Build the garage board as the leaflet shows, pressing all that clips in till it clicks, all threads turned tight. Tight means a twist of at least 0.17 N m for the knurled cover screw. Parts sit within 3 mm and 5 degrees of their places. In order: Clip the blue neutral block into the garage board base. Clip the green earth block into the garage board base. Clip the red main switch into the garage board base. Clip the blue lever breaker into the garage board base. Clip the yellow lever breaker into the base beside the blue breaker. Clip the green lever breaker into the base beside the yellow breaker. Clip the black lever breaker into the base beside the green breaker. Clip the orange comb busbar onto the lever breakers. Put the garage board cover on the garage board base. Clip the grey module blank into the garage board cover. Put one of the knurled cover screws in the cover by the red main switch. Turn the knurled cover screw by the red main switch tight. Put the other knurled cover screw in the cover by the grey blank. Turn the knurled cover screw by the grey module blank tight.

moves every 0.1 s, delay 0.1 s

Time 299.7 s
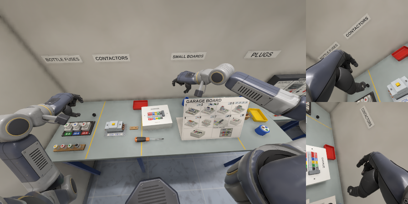C547 R540599369497594535419477555040t515509624i515585625m507543574r490540566l478539560e620559284 L415594328500592539500539408032t515485625i515422626m507456574r490460566l478461559e417626252

B496432513
B496431512
B496430512
B496430513
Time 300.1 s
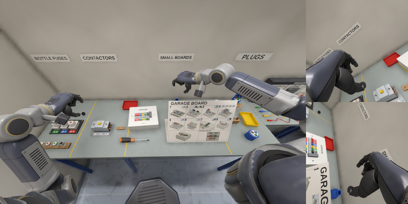C547 R540599369497594535419477555040t515509624i515585625m507543574r490540566l478539560e620559284 L415594328500592539500539408032t515485625i515422626m507456574r490460566l478461559e417626252

B496430513
B495430513
B495431513
B496432513
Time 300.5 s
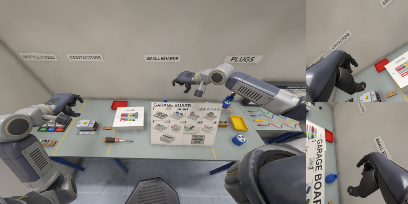C547 R540599369497594535419477555040t515509624i515585625m507543574r490540566l478539560e620559284 L415594328500592539500539408032t515485625i515422626m507456574r490460566l478461559e417626252

B496432512
B496433512
B496435512
B497437512
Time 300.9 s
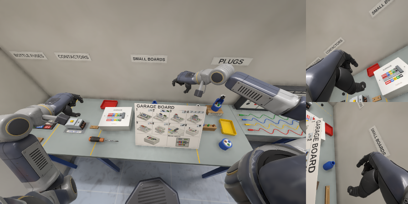C547 R540599369497594535419477555040t515509624i515585625m507543574r490540566l478539560e620559284 L415594328500592539500539408032t515485625i515422626m507456574r490460566l478461559e417626252

B496440511
B496442510
B496444510
B497447510
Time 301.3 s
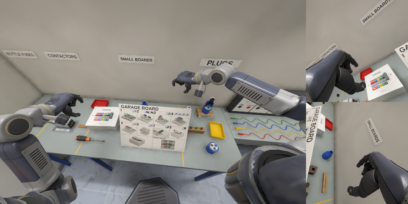C547 R540599369496594535420477555040t515509624i515585625m507543574r490540566l478539560e619559284 L415594328500592539500539408032t515485625i515422626m507456574r490460566l478461559e417626252

B497450509
B497453509
B497457508
B498461507
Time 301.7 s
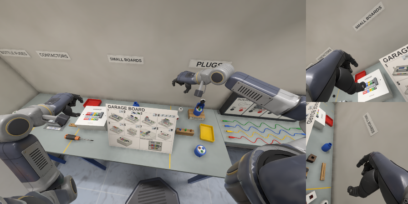C547 R540599369496594535420477555040t515509624i515585625m507543574r490540566l478539560e619559284 L415594328500592539500539408032t515485625i515422626m507456574r490460566l478461559e417626252

B498464506
B498467506
B498472506
B498476505
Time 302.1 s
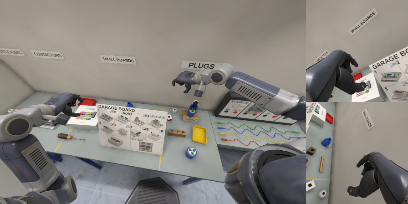C547 R540599369496594535419477555040t515509624i515585625m507543574r490540566l478539560e619559284 L415594328500592539500539408032t515485625i515422626m507456574r490460566l478461559e417626252

B499480503
B499485502
B499489502
B499493502
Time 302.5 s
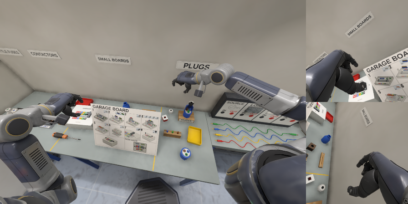C547 R540599369496594535420477555040t515509624i515585625m507543574r490540566l478539560e619559284 L415594328500592539500539408032t515485625i515422626m507456574r490460566l478461559e416626252

hold
hold
hold
hold
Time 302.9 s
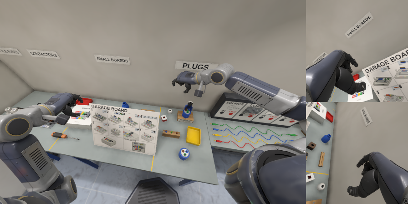C547 R540599369496594535419477555040t515509624i515585625m507543574r490540566l478539560e619559284 L415594328500592539500539408032t515485625i515422626m507456574r490460566l478461559e417626252

hold
hold
R494507497500497499500t500505500i500495500
R486515495500493499500t500512500i500488500
